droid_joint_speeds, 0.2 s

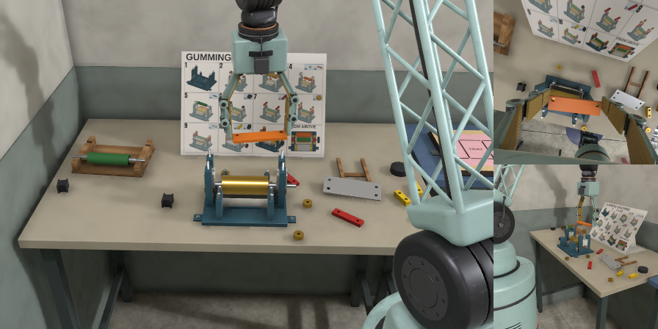R joints 65 27 114 -2 40 19, 307 -597 1008, -2 1 -100, -99 -13 2, 131. Torso joints 98. Base. Camera 319 509 1627, 1 -84 -55, -100 -2 1

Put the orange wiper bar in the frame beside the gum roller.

[-0.12, 0.24, -0.13, -0.02, -0.08, 0.63, 0.31, 0.000, 0.000, 0.000, 0.00]
